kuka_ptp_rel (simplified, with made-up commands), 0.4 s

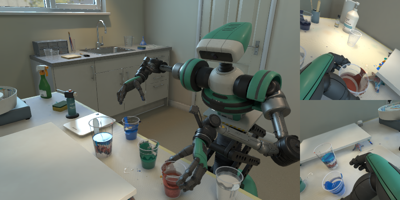R joints -31 91 63 133 -114 48 -77, 554 -219 156, 38 67 -64, 87 -49 0, 92, tips 15 -7 124, 21 101 125, 4 100 125, -13 101 121, -27 99 105. L joints 63 39 -38 106 7 -76 123, 723 217 79, 75 -37 -54, -44 -90 -1, 92, tips 15 7 125, 21 -100 125, 4 -101 126, -13 -101 121, -27 -98 106. Torso joints 107. Camera 1169 607 535, -62 -70 -35, -75 66 0

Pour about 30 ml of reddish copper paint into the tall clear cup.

R: PTP_REL {A1 -0.14, A2 0.01, A3 -0.13, A4 -0.03, A5 -0.17, A6 -0.14, A7 0.07}
R: GRIP(92.3)
L: PTP_REL {A1 1.82, A2 4.31, A3 3.23, A4 6.79, A5 5.90, A6 -5.75, A7 -1.90}
L: GRIP(92.9)
